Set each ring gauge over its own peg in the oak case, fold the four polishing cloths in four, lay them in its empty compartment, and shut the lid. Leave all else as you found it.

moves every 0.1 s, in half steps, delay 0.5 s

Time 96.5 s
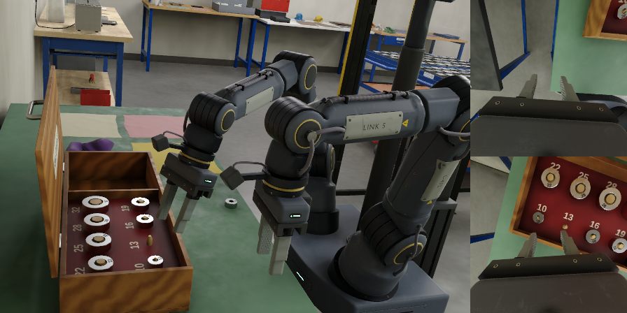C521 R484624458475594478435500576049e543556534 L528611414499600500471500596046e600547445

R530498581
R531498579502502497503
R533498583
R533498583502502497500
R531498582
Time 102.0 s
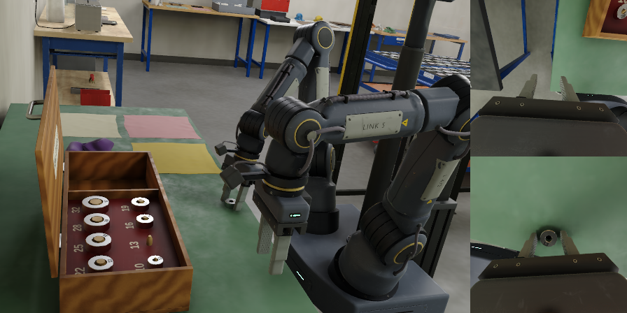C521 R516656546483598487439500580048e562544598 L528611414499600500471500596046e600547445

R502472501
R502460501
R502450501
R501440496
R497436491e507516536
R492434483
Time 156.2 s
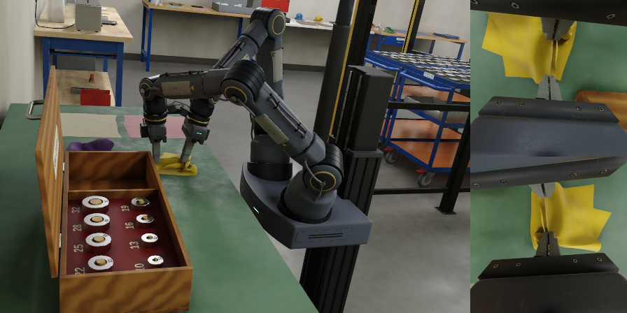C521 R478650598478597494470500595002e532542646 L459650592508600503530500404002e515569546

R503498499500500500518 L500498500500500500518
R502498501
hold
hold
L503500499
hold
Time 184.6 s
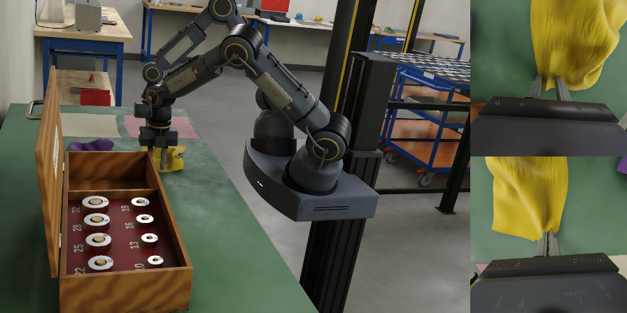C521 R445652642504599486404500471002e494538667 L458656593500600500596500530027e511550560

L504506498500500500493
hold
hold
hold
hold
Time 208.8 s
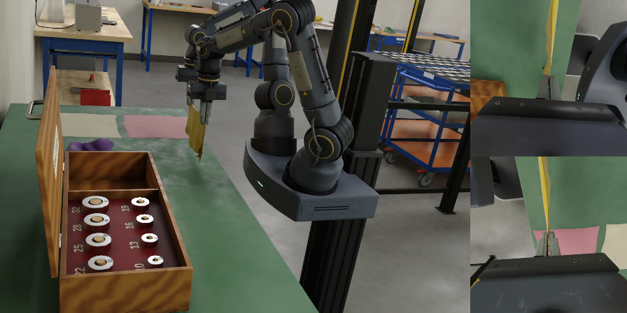C521 R476620657500600500404500471002e539523683 L491620609501600500595499530002e539527558

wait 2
R504510498501500498500 L503510499501500498500
R501520498501500496500 L501520498501500496500
R491522496502500494500 L492524494502500494500
R481522492503500492500 L481522492503500492500e475514507
R478522493504500491500 L477522491504500491500
R478522493504500491500 L477522491504500491500
R477522491502500489500 L478522490503500488500
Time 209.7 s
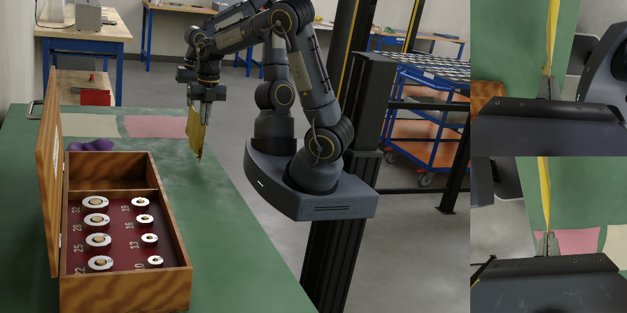C521 R476621656501600500404501471002e538523682 L491622609502600500595498530002e539527558

R477522491503500488500 L480522491503500488500
R478522493505500486500 L477524491505500486500
R478522493505500486500 L477522491505500486500
R477522491505500486500 L478522493506500485500
R477522491506500485500 L480522491504500483500
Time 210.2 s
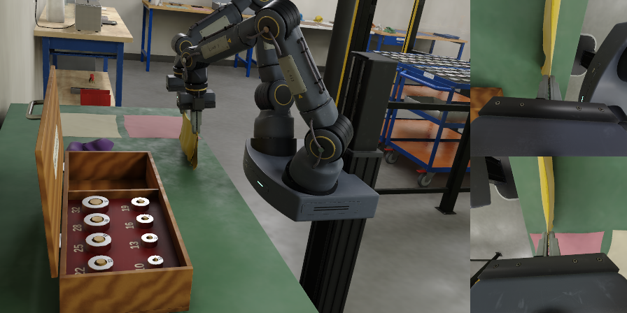C521 R471627655509600503405509471002e525523676 L485628607509600503595490530002e531532559

R477520491506500485500 L478522490504500483500
R477522491504500483500e443530466 L477522491506500485500
R478522493504500483500 L477524491505500486500
R478522493506500485500 L477524491505500486500
R478522493505500486500 L480522491505500486500
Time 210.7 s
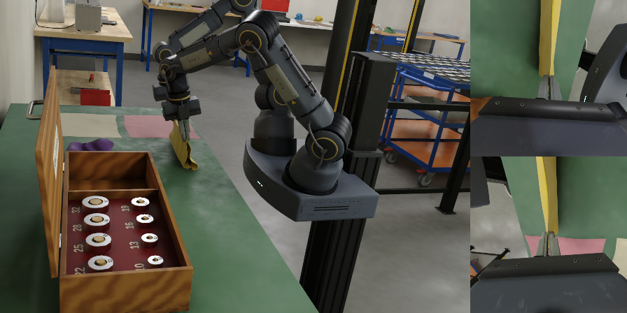C521 R463635653524597507407524472002e509528668 L478635605525597507592474529002e520540559

R478522490503500488500 L480522491505500486500
R478522490505500489500 L477522491503500488500
R477522491505500489500 L477522491503500488500
R477522491504500491500 L480522491502500489500
R477522491503500492500 L478524493503500492500
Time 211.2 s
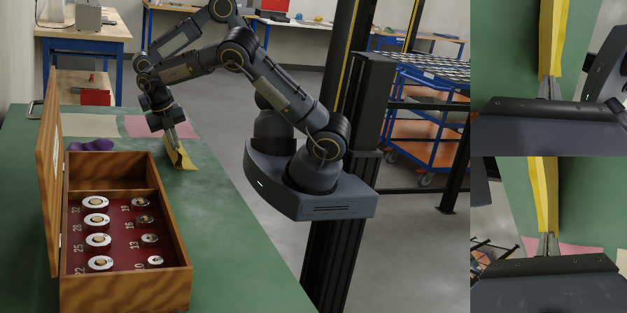C521 R456641651538592511412540473002e494537660 L471641603538592512587460527002e510552559

R478522493502500494500 L477522491502500494500
R478520493501500496500 L477520491501500496500
R478512493 L477512491501500498500
R481502492 L480504491
R487498494500500500500 L490500493
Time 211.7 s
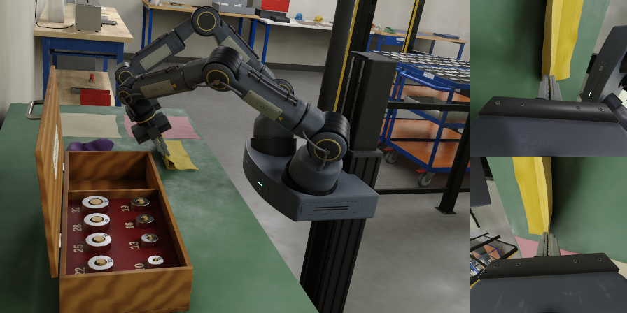C521 R449648648548587515417550475002e483548654 L464648601548586515582449526002e502565560

hold
L503498499
hold
R503498499500500500510 L503498499500500500510
R503498499500500500509 L503498499500500500509
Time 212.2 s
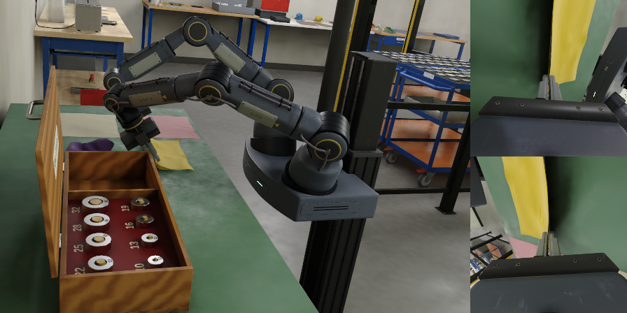C521 R443651646550585515419552475002e477556651 L457652598551585516581447525002e497576562

hold
hold
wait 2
R501498498500500500511 L504498498500500500511
R497496498501500503500 L499496497499500502500
R493494495498500506500 L492494494498500506500
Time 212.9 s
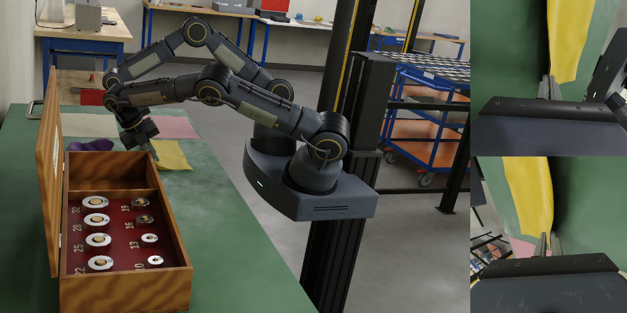C521 R443651646550585515419553475012e476556651 L457651598551585516581447525002e497577562

R487490494498500511500 L486492495498500511500
R483488493495500514500 L483490493495500514500
R481488492495500514500 L481488492496500517500
R483488493497500515500 L483486493497500515500
R485482494496500517500 L486482493497500515500
R491476496496500517500 L492478494496502517500
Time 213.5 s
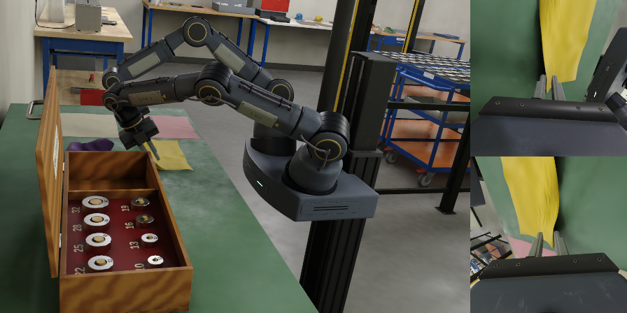C521 R441651646549586514418551475022e477556651 L456651598549586515582449526018e497576563

R495468497495504518500 L497470498495506518500
R501464498493508517500 L500464500495508518500
R503460499492512519500 L501458498495512518500
R504456498494516520503 L504456498495514521503
R512454501494520520500 L506454499497518522500
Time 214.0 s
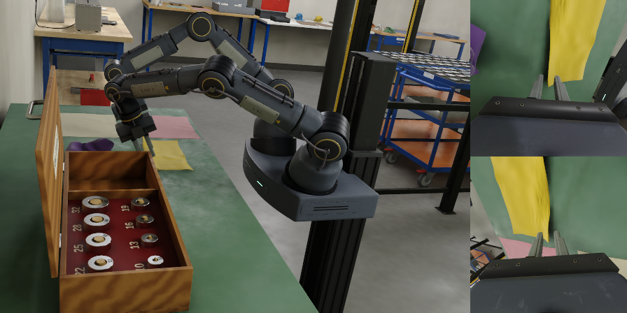C521 R437648644538592511412540473022e480551653 L451648597539591512587460527022e499570562

R519454504494520520505 L507454500499520523505
R526456508495522521500 L509458501500522522500
R533462508496526519500 L511464502500524517500
R539470510495528514500 L511470502501526513500
R544478511496528509504 L512478501502528511504
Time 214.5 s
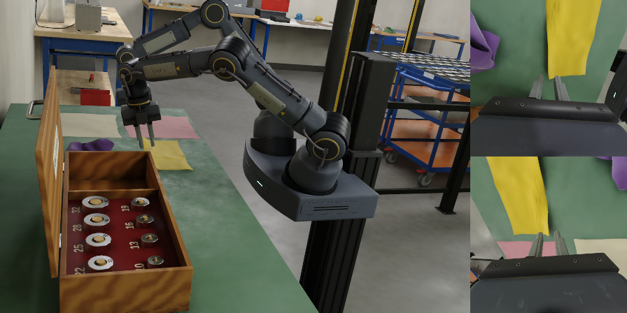C521 R435638644520598503404520480022e490540658 L450638596520598504596479520022e506557562

R547488513497530505500 L515488503503530507500
R551494513496532502500 L516496501502532501500
R551498513494532501500 L515498503501532498500
R553498515494534501505 L515498503503534499505
R552498509496534502500 L513498502503534499500
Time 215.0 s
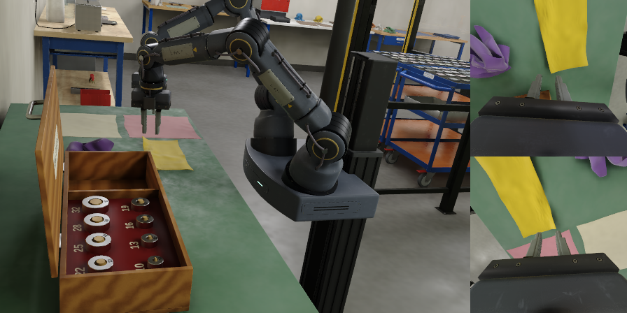C521 R443627646502600495400502502027e507529666 L452628597503600502600497498027e515545559

R549500502496534502500 L513500502501536498500
R548500494496536502500 L513500506501536498500
R541500489496536502505 L509500511503536499505
R536500483496534502500 L504500515503534499500
R531502480496534502500 L501502520501534498500
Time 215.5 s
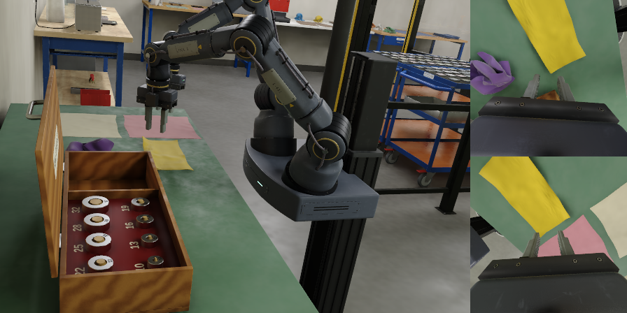C521 R456626650497600491405500533036e521524673 L455626598501600503595500468036e517543556

R522502471496534502500 L499502523500534500500
R515502467496532502504 L496502527502532501504
R514500466498530503500 L494500527503530499500
R511500466498528503500 L492502529501528498500
R511502466498528503500 L493502532501528498500
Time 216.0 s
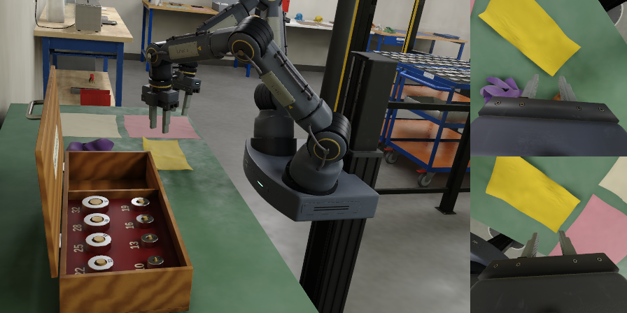C521 R468626649491599489422499562041e532522678 L458626601504600504579499438041e516545554

R513502467498526503503 L493502532501526498503
R513502467498524503500 L493502532500522500500
R510502471498522503500 L494502530500520500500
R511502474499518502500 L492502529502518501500
R510500478499516502500 L493502524502516501500
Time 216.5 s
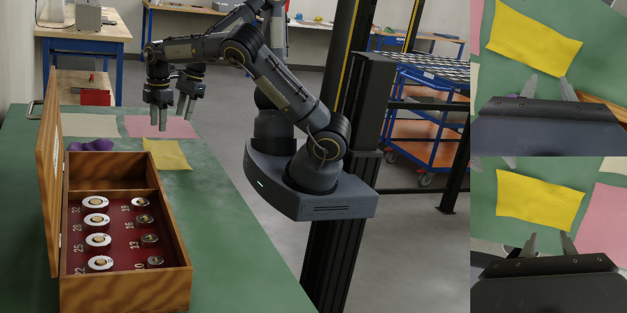C521 R471627641485598490441500581045e534522679 L456627607506600504558500419045e511550559

R507500483499514502500 L494500523500514500500
R506500487499510502503 L497500522500510500503
R505498493 L499500516500506500500
R503498495 L498500511
hold
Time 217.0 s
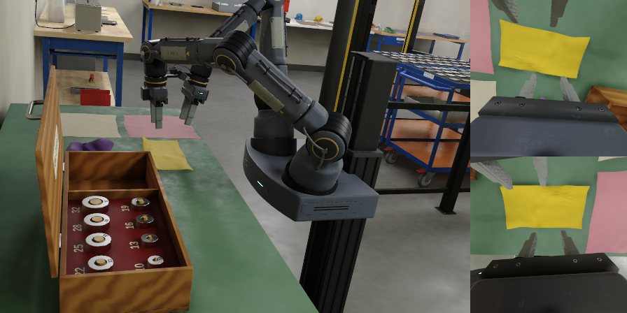C521 R474628633480598492463500593048e533522677 L453628617508600502537499407048e508555566

hold
hold
hold
L503498499
hold
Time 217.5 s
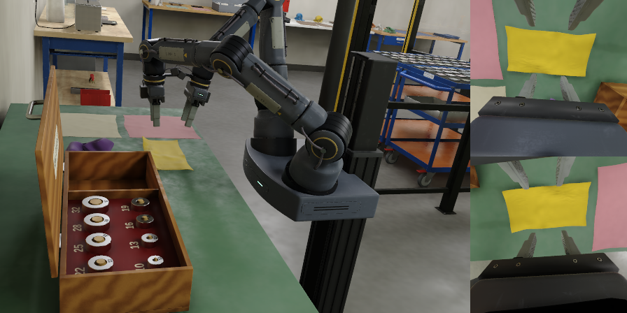C521 R475628630478597493470500595051e532522675 L451629622508600502529499404049e506559571

hold
R501508498501502498500 L504506498501500498500
R497518498502502497503 L504518498502500497503
R493528495503500495500 L502530497503500495500
R493536495503500492504 L501534498503500492504
R493542495503500492500e458504452 L502540497503500492500
R495546494502500494500 L504546498502500494500
R495548494502500494500 L504548498503500495500
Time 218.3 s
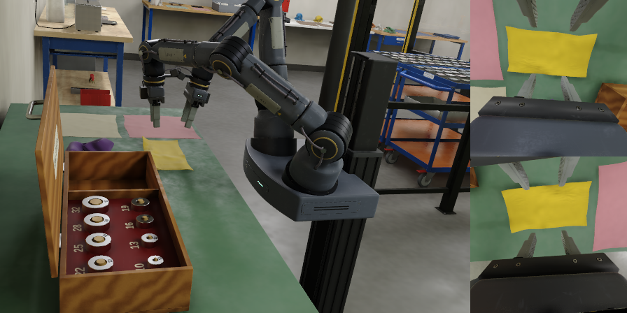C521 R475630630479598494471500596051e531522675 L451630622509600502529499404051e506560571

R497548498502500494500 L503546499502500497500
R499542497 L503542499
R503538499 L503538499
R504530501 L502530497
R503524499 L502524497
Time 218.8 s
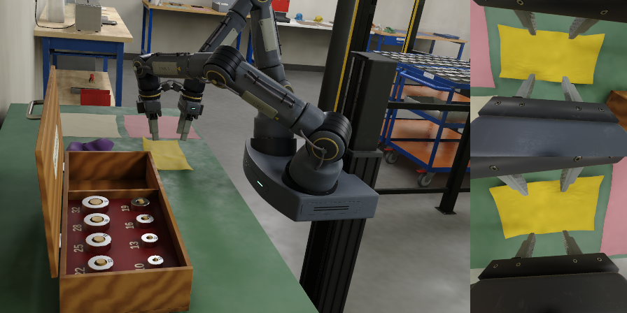C521 R472642629486599496471499596055e521523663 L451642622515599505529500404055e502566571

R501516498 L503516499
R501510498 L503510499
R503508499 L501508498
R504508498 L501508498
R504506498
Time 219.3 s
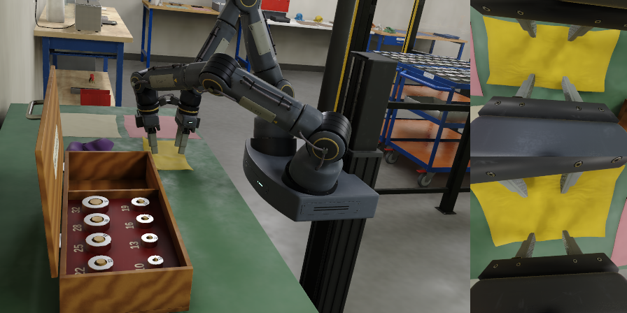C521 R472652628488599497471500596055e511526655 L451652622517598505529500404055e500572571

L503504499
hold
hold
R503504499500500500493 L503504499500500500493
hold
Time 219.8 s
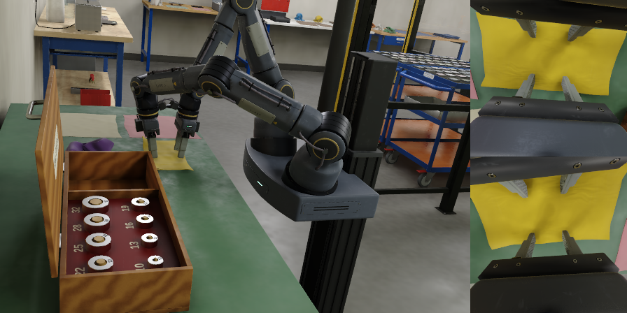C521 R472655628488599497471500596055e508528653 L451655622517598505529500404055e499573571

hold
R503504499500500500504
hold
hold
R503504499502500501494 L503504499501500498494
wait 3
R502504501501500498494 L503504499500500500494
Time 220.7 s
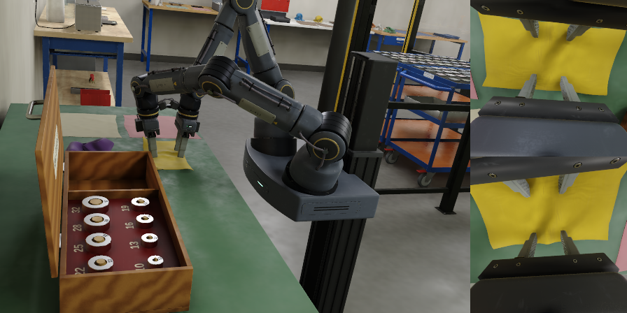C521 R472655628488599496471500596048e508528653 L451655622516599505529500404048e499573571

hold
R502504501500500500500
hold
R503504499500500500494 L503504499500500500493
hold
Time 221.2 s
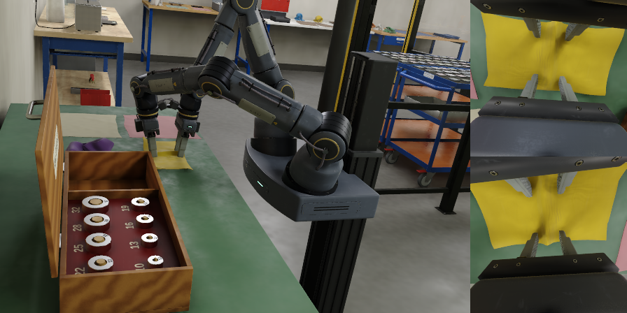C521 R472655628488599497471500596042e508528652 L451655622517598506529500404042e499574571

hold
hold
R502504501502500501493 L503504499500500500494
hold
hold
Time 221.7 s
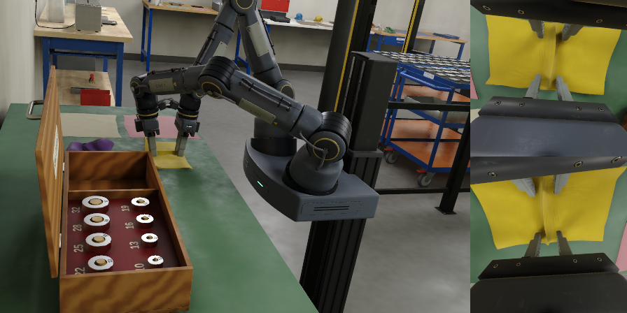C521 R472655628488599496471500596031e508528653 L451655622517598505530500404030e499574571

hold
hold
hold
R503504499500500500494 L504504498500500500494
hold
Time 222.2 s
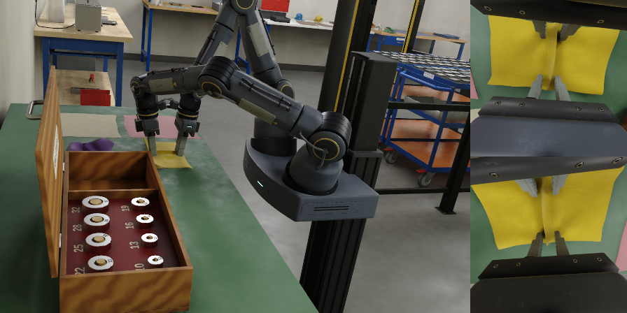C521 R472655628488599497471500596024e508528652 L451655622517598506530500404025e499574571

L504504498500500500494
hold
hold
hold
R504504501500500500494 L503504499498500499493
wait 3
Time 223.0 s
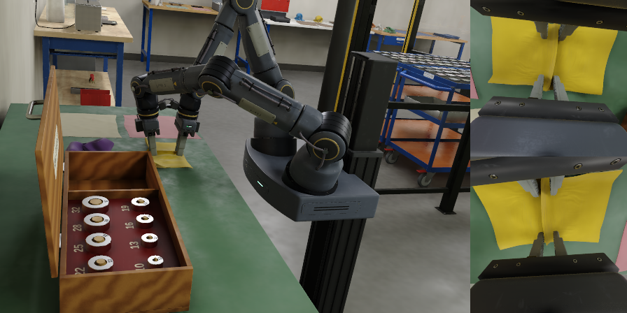C521 R472655628488599496471500596019e508528652 L451655622516599506530501404019e499573571

R503504499501500498496 L504504498500500500497
L504504498500500500497
hold
hold
hold
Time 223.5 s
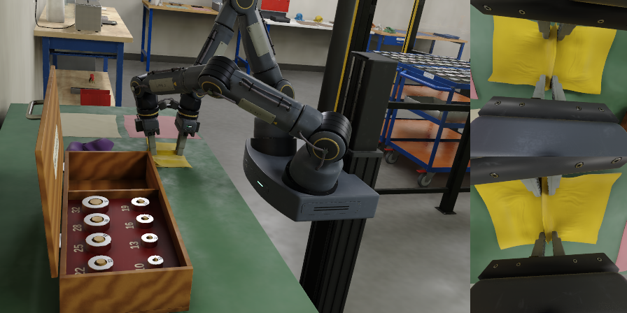C521 R472655628487599496471500596013e508528653 L451655622517598505530500405012e499573572

hold
R503504499500500500497 L502504497500500500497
R503504499500500500508
L503504499500500500497
R504504501500500500497
hold
R503504502501500498497
hold
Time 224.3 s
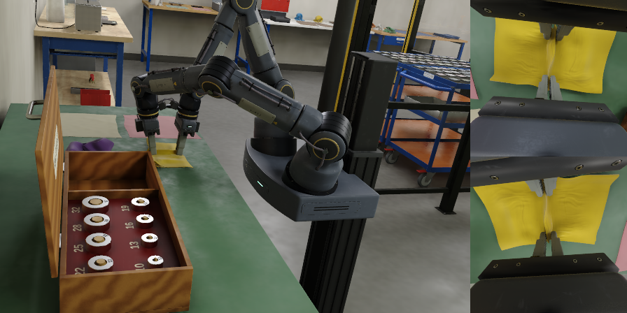C521 R472655628488599496471500596010e508528653 L451655622516599506530500404003e499573571

L501504498500500500508
hold
hold
R504504501502500501508
hold
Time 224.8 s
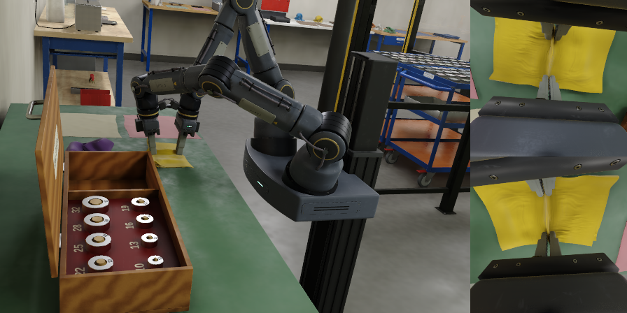C521 R472655628488599496471500596004e508528653 L451655622516599506530500405002e499573571

hold
hold
R504500501 L503498499
R504494501 L503494499
R503486499 L503486499
R503478499 L503478499500500500500
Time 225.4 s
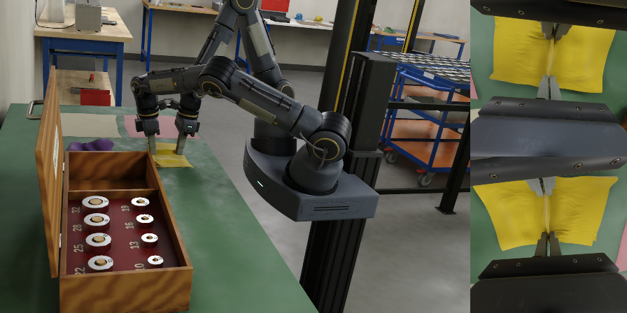C521 R472655628487599497471500596005e508528652 L451655622516598506530501404002e499573571

R503474499 L501472498
R503474499 L501472498
R503476499 L503474499
R503478499 L503478499
R501482498 L501482498
R502486497 L501486498
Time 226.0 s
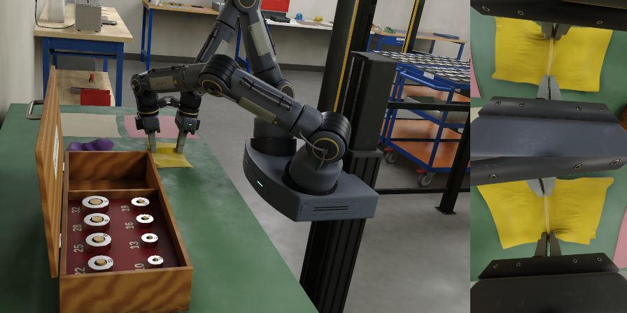C521 R472653628488599497471499596005e510526654 L452653622517598505530500404002e500572571

R504492498 L503492499
hold
hold
hold
hold
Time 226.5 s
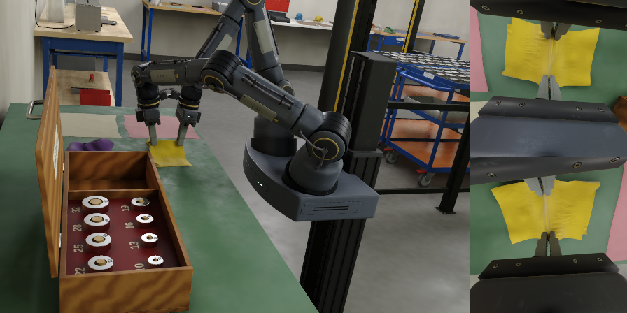C521 R472646628488599497471499596005e515524658 L451646622517598505530500404002e501569571

R503492499 L501492498
R503482499 L501482498
R503472499 L503472499
R503468499 L504468498
R503464499 L501462498
R501458498 L501458498
R501454498 L503456499
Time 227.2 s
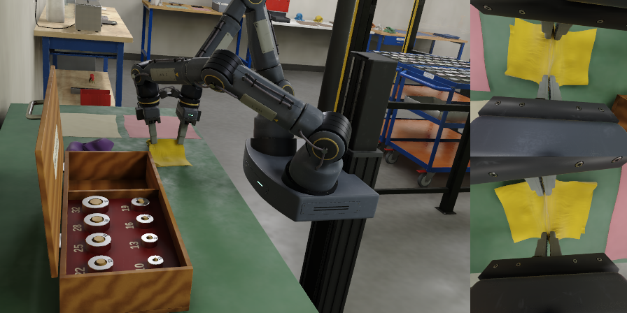C521 R472645628488599497471499596005e516524659 L451645622517598505530500404002e501569571

R504454498 L503454499
R503454499 L501452498
R503456499 L502454497
R501462498 L504462498
R501466498 L503466499
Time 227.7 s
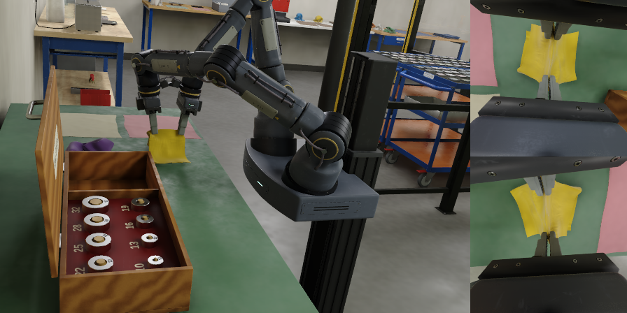C521 R472636628487599497471499596005e522522665 L451636622517598506530500405002e503565571

R504472498 L501472498
R504478498 L503478499
hold
hold
hold
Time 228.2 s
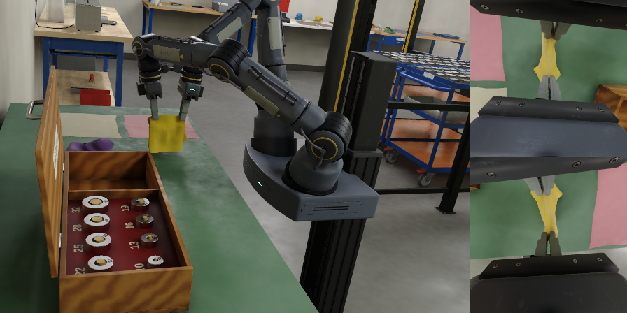C521 R472624628488599497471500596005e529522672 L452624622517598505530500404002e505562572

hold
R503498499
hold
hold
hold
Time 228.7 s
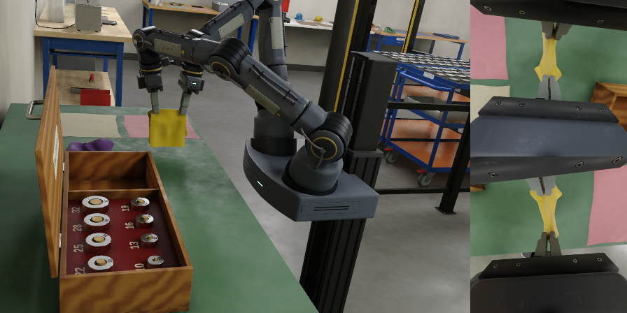C521 R472620628488599497471499596005e531522674 L451620622517598506530500404002e505561573

hold
hold
hold
hold
hold
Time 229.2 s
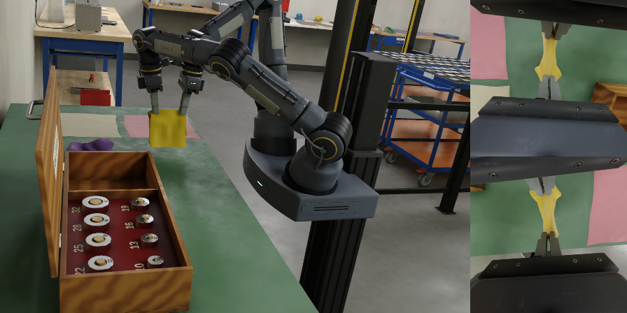C521 R472620628488599497471499596005e531522674 L451620622517598505530500404002e505561573

hold
hold
hold
hold
hold
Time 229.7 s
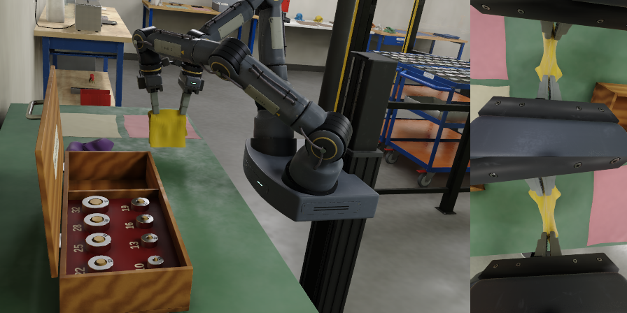C521 R472620628488599497471499596005e531522674 L451620622517598505530500404002e505561573

hold
hold
L502496497
R503494499500496500500 L502492497500496500500
R502488501500494500500 L502488497500492500500
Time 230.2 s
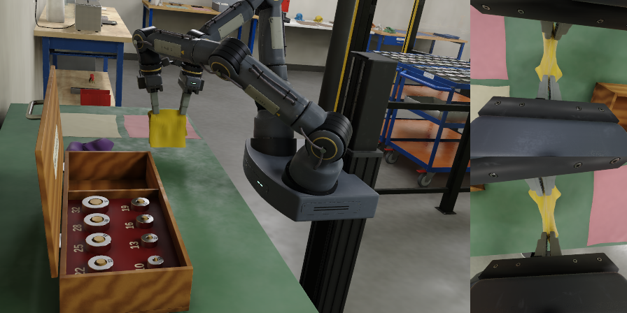C521 R472620628488599497471499596005e531522674 L451620622517598505530500404002e505561573

R501484503500492500500 L503484495500492500500
R501480503500488500500 L505482493500490500500
R501478503500486500500 L505478493499486502500
R502476504500486500500 L505474493499486502500
R502472504500486500500 L506472495500484500500
R499470504500484500500 L506470492502482501500
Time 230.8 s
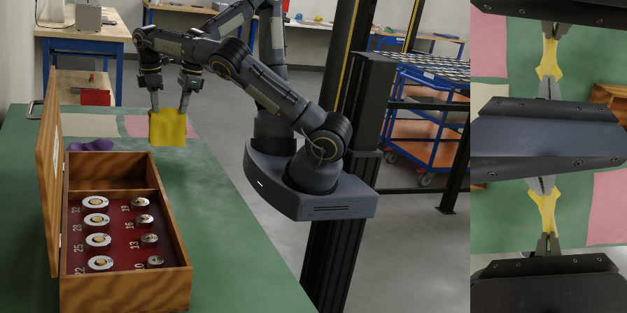C521 R472618629488599496468500595005e531522674 L451618622517598506533500406002e505560573

R501472498500480500500 L507470486502482501500
R503470492500478500500 L509470480500480500500
R503472488502478501500 L513472475500478500500
R503474485502478501500 L513474470500478500500
R504476481500476500500 L515476467500476500500
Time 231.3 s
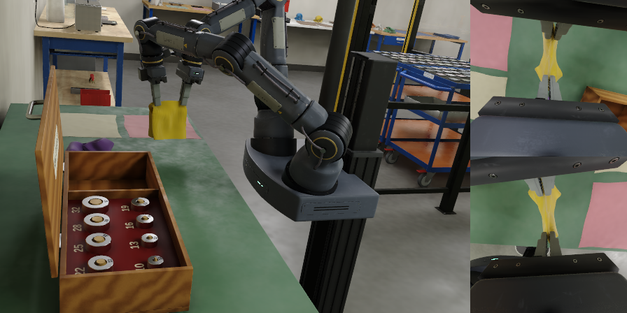C521 R471612630488599494456500590005e534522677 L452612620515598508546500411002e507557571

R506480477500476500500 L517480465499476502500
R506484473500474500500 L518484459499474502500
R506488470500474500500 L521488456500474500500
R504492469499474502500 L522492454500474500500
R505496467499472502500 L520496453498472499500
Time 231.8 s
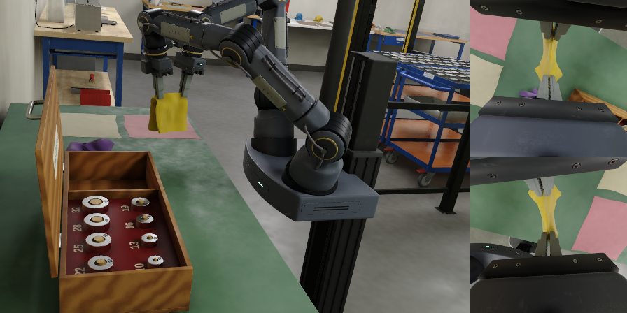C521 R471605628489599492438499578005e535522679 L455605614513599511563501422002e511550564

R502498462500472500500 L517496451498472499500
R493500457500472500500 L511498445500472500500
R488500450498472499500 L506498441500472500500
R485498448499472502500 L503498439500472500500
R480498448501472503500 L499498438499472502500
